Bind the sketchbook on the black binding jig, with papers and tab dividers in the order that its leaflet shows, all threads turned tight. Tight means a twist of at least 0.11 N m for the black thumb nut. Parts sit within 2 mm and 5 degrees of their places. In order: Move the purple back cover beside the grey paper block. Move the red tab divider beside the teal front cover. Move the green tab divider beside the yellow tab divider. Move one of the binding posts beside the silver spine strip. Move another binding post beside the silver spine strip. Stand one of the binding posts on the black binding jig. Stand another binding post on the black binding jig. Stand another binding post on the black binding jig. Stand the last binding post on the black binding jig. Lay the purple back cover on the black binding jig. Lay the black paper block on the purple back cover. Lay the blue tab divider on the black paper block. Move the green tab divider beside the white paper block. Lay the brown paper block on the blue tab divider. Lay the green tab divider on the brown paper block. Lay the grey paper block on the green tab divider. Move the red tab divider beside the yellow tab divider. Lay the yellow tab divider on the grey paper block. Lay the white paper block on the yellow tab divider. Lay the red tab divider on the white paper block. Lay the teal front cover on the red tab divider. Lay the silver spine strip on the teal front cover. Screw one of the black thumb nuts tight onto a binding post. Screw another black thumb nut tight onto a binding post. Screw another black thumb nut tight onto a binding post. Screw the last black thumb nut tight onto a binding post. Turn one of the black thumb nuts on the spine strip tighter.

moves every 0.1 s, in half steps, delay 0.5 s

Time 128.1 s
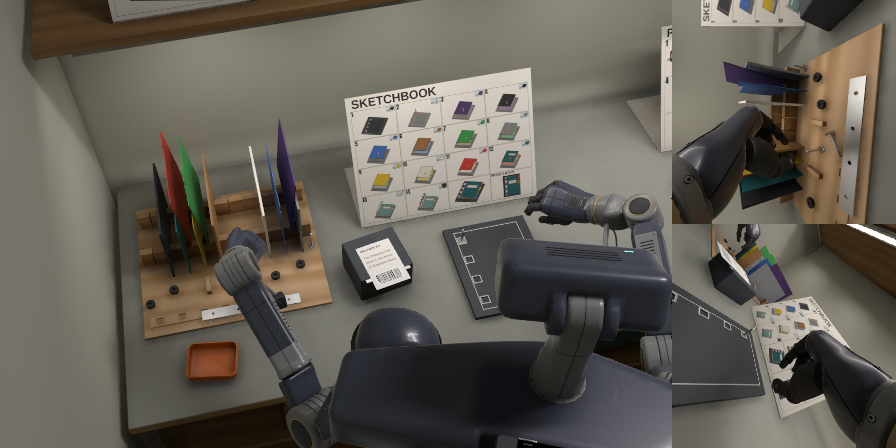C550 R595829523469583547415454525009t515530624i515564626m506544574r490540566l479539560e632807420 L433830498450582528452500412007t515469624i515437625m507457574r490460566l479461559e478823406

hold
hold
hold
L502496498
hold
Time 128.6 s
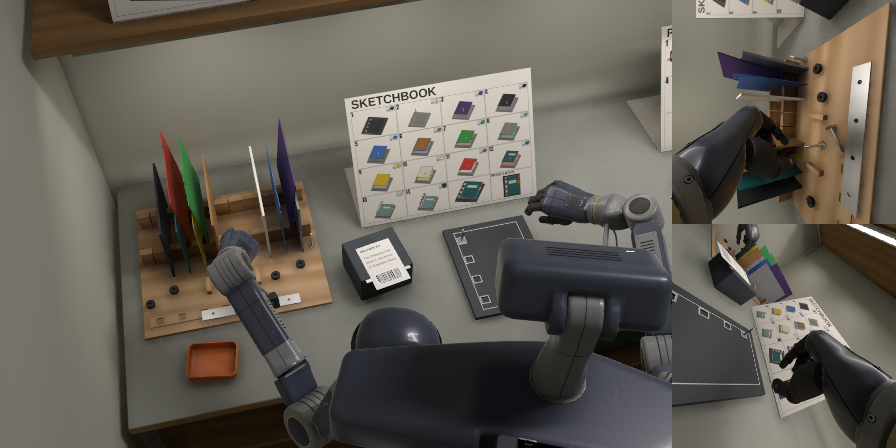C550 R595829523469583547415454525009t515530624i515564626m506544574r490540566l479539560e632807420 L432831498450582528452500412007t515469624i515437625m507457574r490460566l479461559e478823406

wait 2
L502512498
L500528498
L500540498
L500542498
L500538498
L502530498
L503516496
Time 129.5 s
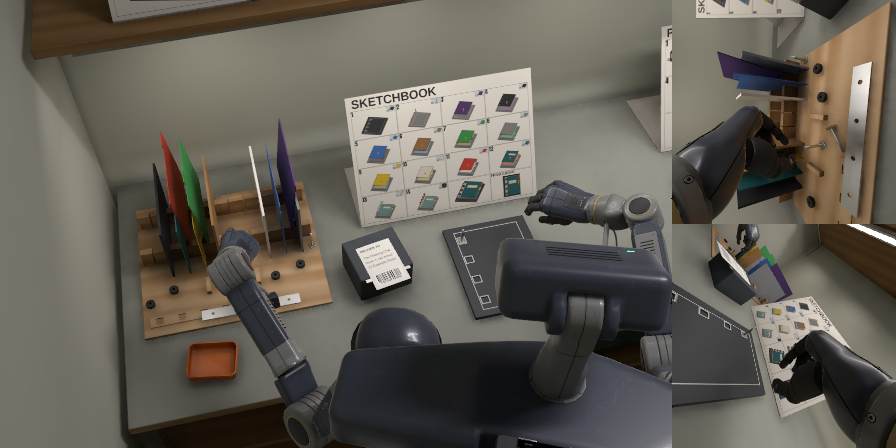C550 R595829523469583547415454525009t515530624i515564626m506544574r490540566l479539560e632807420 L432833499450582528452500412007t515469624i515437625m507457574r490460566l479461559e479823405

hold
hold
L500498498
Lt500497500i500504500
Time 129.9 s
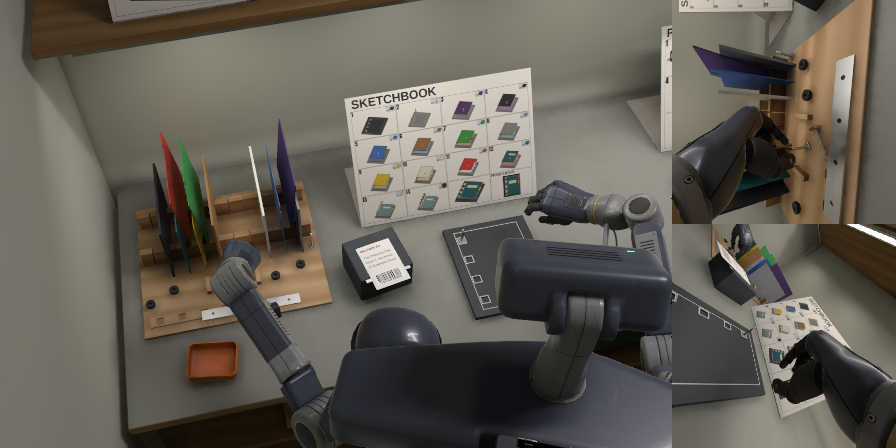C550 R595829523469583547415454525009t515530624i515564626m506544574r490540566l479539560e632807420 L432842499450582528452500412007t515469624i515437625m507457574r490460566l479461559e483825404

Li500503499
L500496498t500493498i501507498m500500498r500500498l500500498
Lt500501500i500501500m499500500r499500500l501500500
L500498498t500498499i500503499m500500499r500500499
Lt501495499i501506499m500500497r500499498l500499498
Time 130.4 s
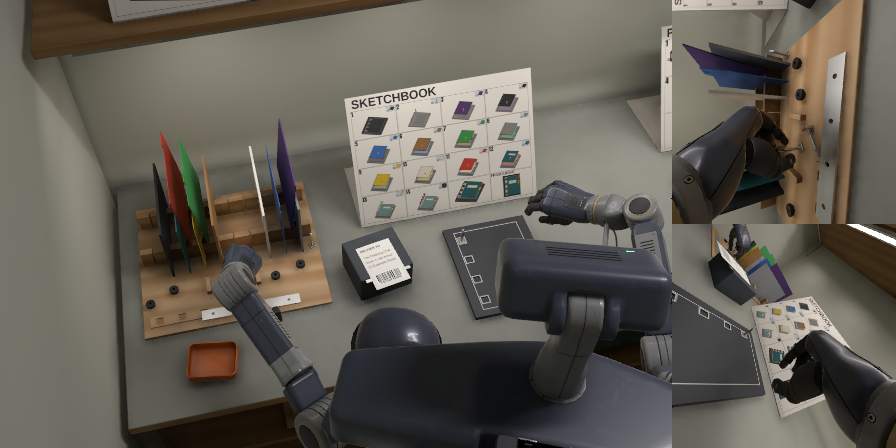C550 R595829523469583547415454525009t515530624i515564626m506544574r490540566l479539560e632807420 L432843499450582528452500412006t515469624i515438625m507457574r490460566l479461559e483825404

Lt500502501i500499501m500500501r500500501l500500501
Lt500499500i500501500m500500501r500500501l499500500
Lt501495498i501504498m500499498r500500498l500500498
Lt500501501i500498501m500499501r500500501l500500501
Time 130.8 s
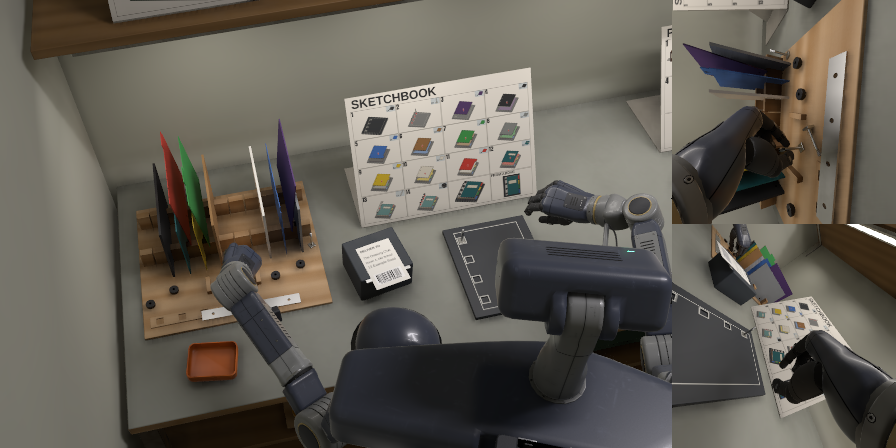C550 R595829523469583547415454525009t515530624i515564626m506544574r490540566l479539560e632807420 L431843499450582528452500412001t515466623i516442625m506457573r490460565l479461559e483825404

Li499496502
Li499495502m500500502r500500502l500500502
Lm500500501r500500501
Li500499500
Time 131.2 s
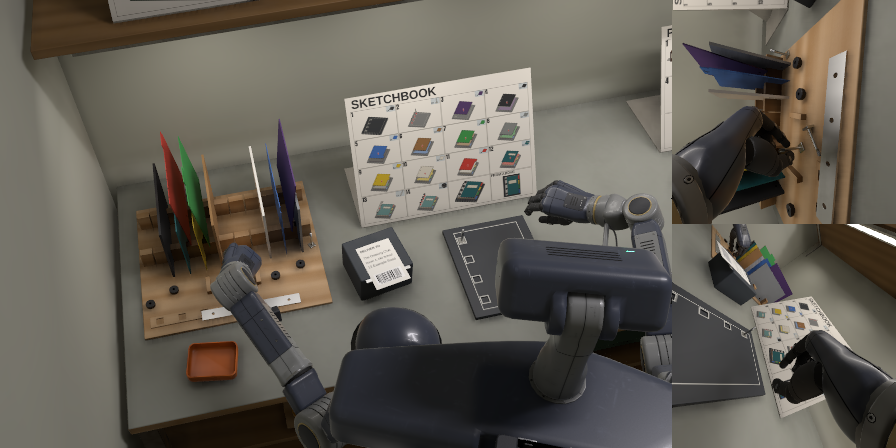C550 R595829523469583547415454525009t515530624i515564626m506544574r490540566l479539560e632807420 L431843499450582528452500412000t515463623i517445624m506457573r490460565l478461558e483825404

Ll501500500
Lt500498499i500502499
Lt501494498i501507498m500500499r500500499l501500499
Lt500498500i500502500m500501500r499500500l500501500
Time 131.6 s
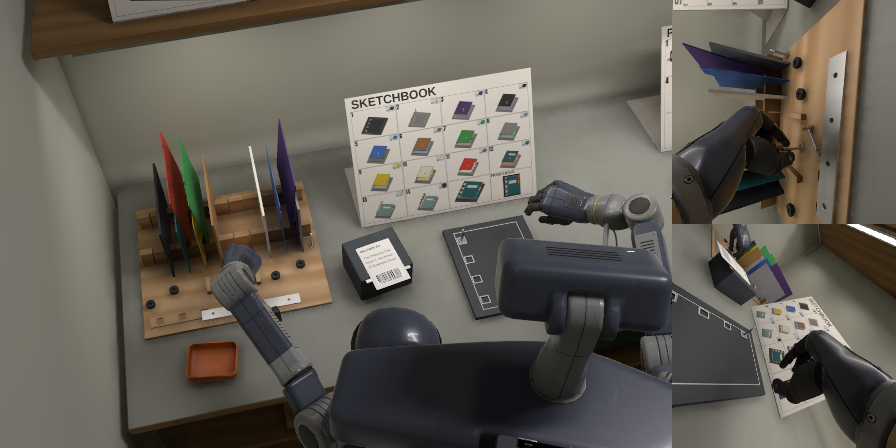C550 R595829523469583547415454525009t515530624i515564626m506544574r490540566l479539560e632807420 L431843499450582528452500412003t515466625i516440626m506456574r490460566l478461559e483825404

Lt500497499i500503499r500500499l500500499
Lt500495498i501505498m500500497r500500497l500500498
Lt500495498m500500497
Lt500498500i500502500m500500497r500500497l501500497
Lt500498500i500501500m500500497r500500497
Lt500500502i500499502m500500503r500500503l500500503
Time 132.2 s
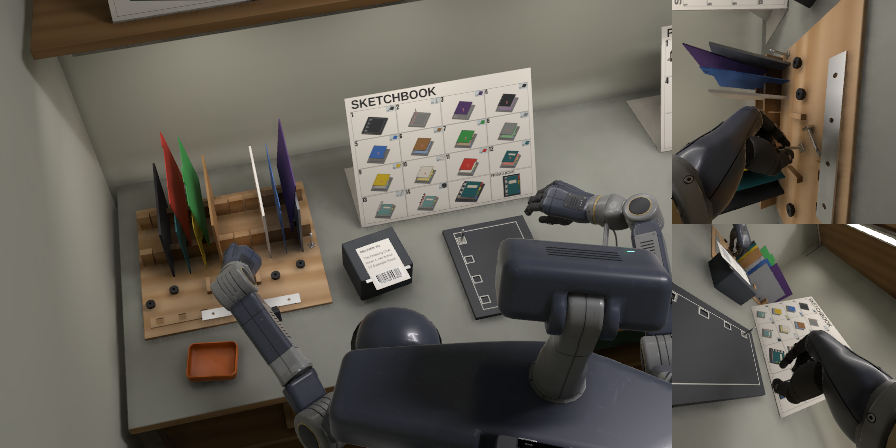C550 R595829523469583547415454525009t515530624i515564626m506544574r490540566l479539560e632807420 L431843499450582528452500412000t516463624i516444625m506457574r490460566l479461559e483825404

Lt500499501i500501501
Lt500498501i500502501
Lt500499500
Lt500494498i501507498m500500499r500499499l500500499
